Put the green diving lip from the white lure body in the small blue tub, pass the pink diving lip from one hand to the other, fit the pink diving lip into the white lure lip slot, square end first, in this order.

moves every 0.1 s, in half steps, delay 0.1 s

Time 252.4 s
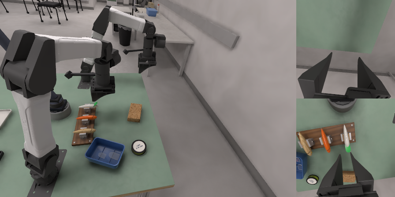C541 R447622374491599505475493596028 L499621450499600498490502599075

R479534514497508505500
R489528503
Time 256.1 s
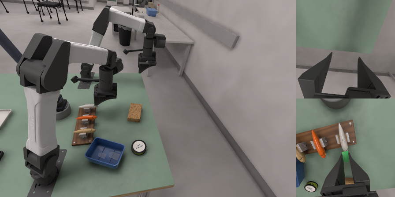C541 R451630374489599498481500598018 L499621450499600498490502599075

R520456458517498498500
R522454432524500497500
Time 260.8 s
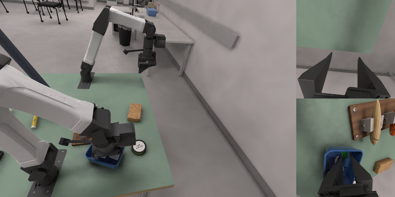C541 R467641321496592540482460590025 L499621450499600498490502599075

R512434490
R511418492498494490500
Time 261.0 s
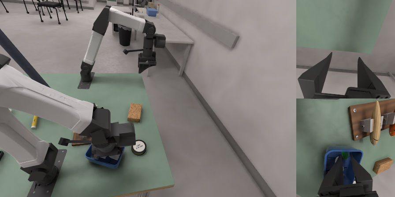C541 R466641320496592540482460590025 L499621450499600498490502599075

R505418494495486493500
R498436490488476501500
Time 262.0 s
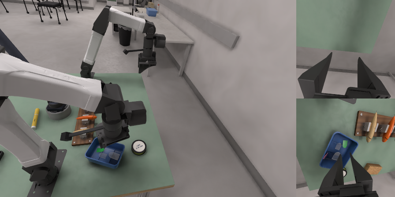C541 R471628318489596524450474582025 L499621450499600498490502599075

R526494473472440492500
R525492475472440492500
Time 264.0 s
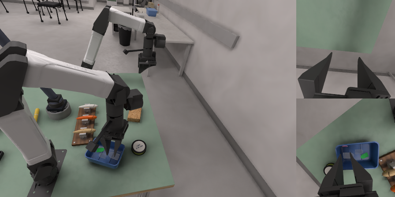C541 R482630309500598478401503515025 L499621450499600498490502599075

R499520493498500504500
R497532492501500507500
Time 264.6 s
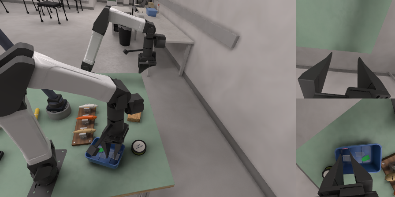C541 R481635307497598478401501516025 L499621450499600498490502599075

R504544497502502505500
hold
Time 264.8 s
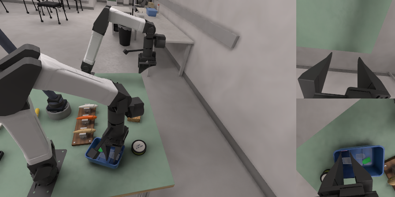C541 R481637307496597478401499516025 L499621450499600498490502599075

hold
R500516500
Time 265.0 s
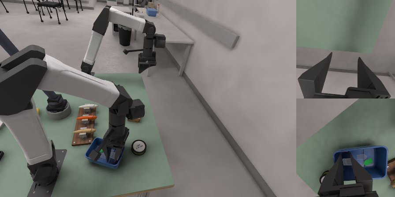C541 R482639307496598478401499517025 L499621450499600498490502599075

hold
hold
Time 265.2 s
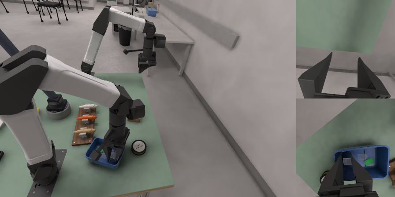C541 R482639307496598479401500517025 L499621450499600498490502599075

R497510494498498504500
R498508490496498503500
R499510488
R498514486495498502500
R498520486
R497524485496498500500
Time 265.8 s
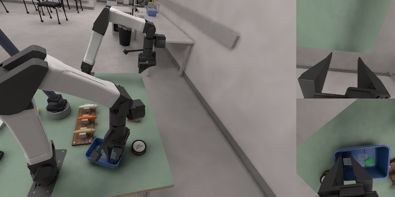C541 R483639307496598478401500517025 L499621450499600498490502599075

R498526486
R500528487
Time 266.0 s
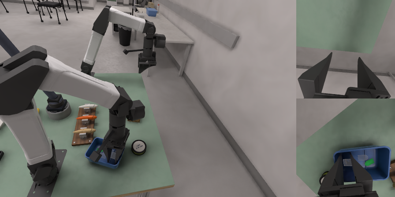C541 R482640307496598478401500517025 L499621450499600498490502599075

R502524488
R504520488
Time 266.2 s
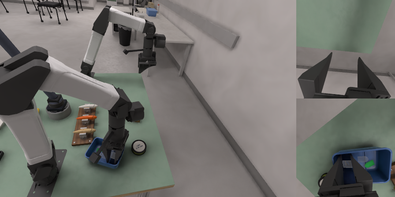C541 R482642306496597478401500516025 L499621450499600498490502599075

hold
hold
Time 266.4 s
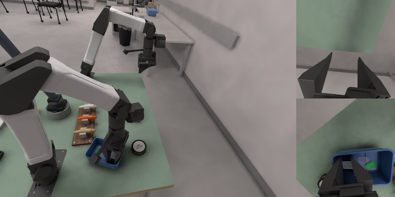C541 R482643306497598478401500516025 L499621450499600498490502599075

hold
hold
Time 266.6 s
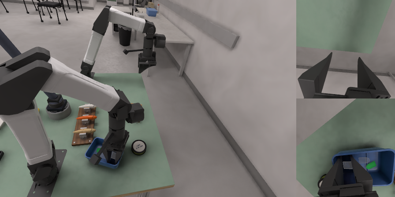C541 R482643306497598478401501516025 L499621450499600498490502599075

R499510488496500503497
hold
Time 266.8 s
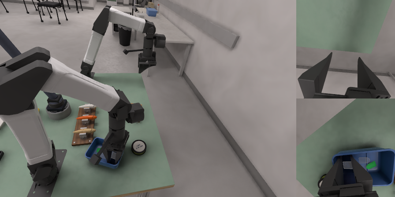C541 R482643306497598479401501516025 L499621450499600498490502599075

hold
R498510490496498503497
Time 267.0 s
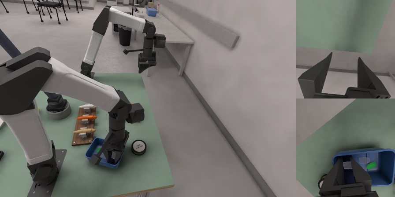C541 R483643306497598478401501517022 L499621450499600498490502599075

hold
R498510490496498500497
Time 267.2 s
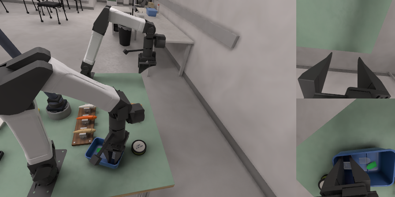C541 R483643306497598479401501517019 L499621450499600498490502599075

hold
hold
R497508492496500503496
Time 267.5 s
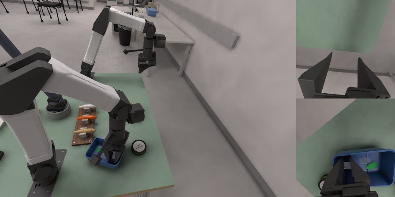C541 R483643306497598478401501516018 L499621450499600498490502599075

R497508492496500503509
hold
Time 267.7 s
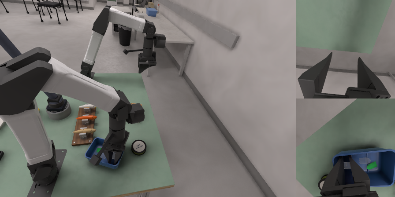C541 R483643306497598478401501516018 L499621450499600498490502599075

hold
hold
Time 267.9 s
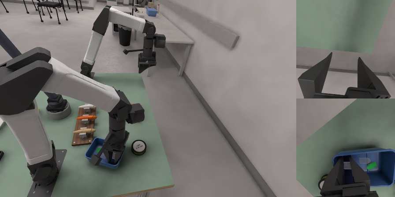C541 R483643306497598478401501517018 L499621450499600498490502599075

hold
hold
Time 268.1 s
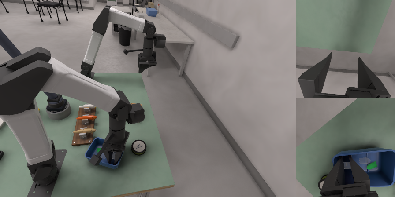C541 R483643306497598478401501517018 L499621450499600498490502599075

hold
hold
hold
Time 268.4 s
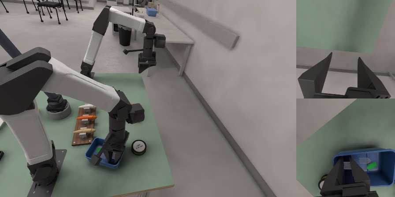C541 R483643306497598478401501517018 L499621450499600498490502599075

hold
hold
hold
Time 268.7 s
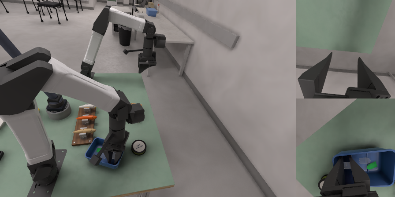C541 R483643306497598478401501517018 L499621450499600498490502599075

hold
hold
hold
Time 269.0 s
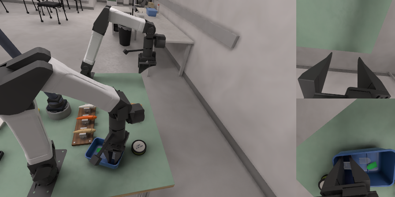C541 R483643306497598478401501517018 L499621450499600498490502599075

hold
hold
hold
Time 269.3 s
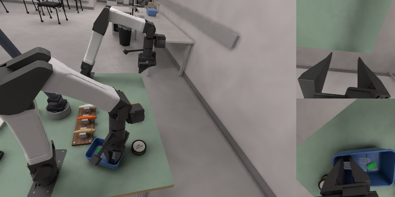C541 R483643306497598478401501517018 L499621450499600498490502599075

hold
hold
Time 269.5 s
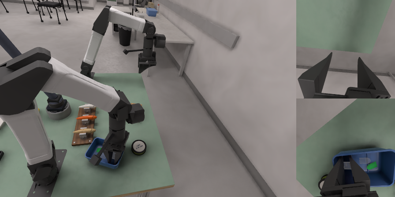C541 R483643306497598478401501517018 L499621450499600498490502599075

hold
R498506495497500501500
R499492502499500497500
R499474511503502495500
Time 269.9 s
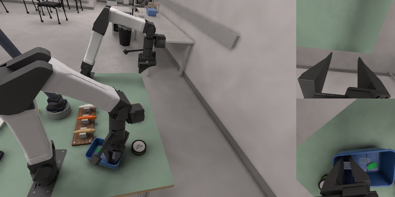C541 R483643306497598478401501517018 L499621450499600498490502599075

R498460517505502496500
R497442519
R501420516503500495500
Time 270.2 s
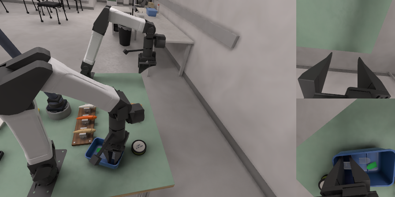C541 R482643306497598478401501516018 L499621450499600498490502599075

R502406510499496493500
R494408508494482495500
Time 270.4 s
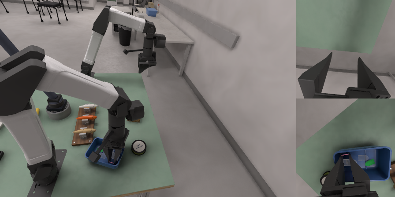C541 R483639307499598479401502516018 L499621450499600498490502599075

R485420508490468497500 L499500497500502500460
R473444508482454500500 L496496482496508495460
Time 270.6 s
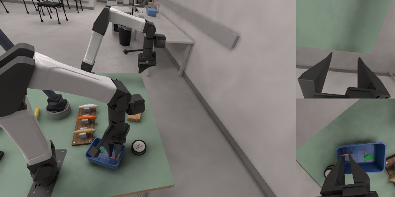C541 R483633308501598480401504515018 L499621450499600498490502599075

R466468505478446502500 L493490462490516493466
R469480508477442501500 L483484433482526491500
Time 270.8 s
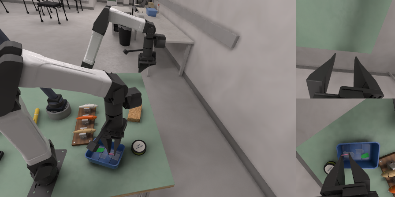C541 R482629310503598478400505507018 L499621450499600498490502599044

R473486508476440499500 L476476404474538489500
R476486508477440497500 L469468382469546486500
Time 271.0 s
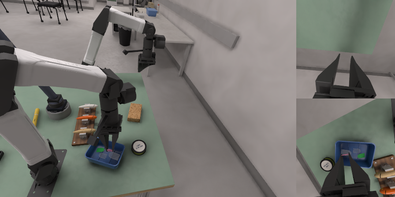C541 R479627312507596474401505490018 L497622447499600496494504600032

R482484513478440495500 L465466373464550486500
R485482515479440493500 L465470369462552487500
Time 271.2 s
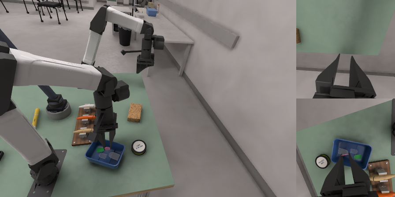C541 R477627313510595472402504480018 L496621441500600492502508600032

R487482516480440492500 L466474367461552488500
R487482516480440492500 L466478367460552490500
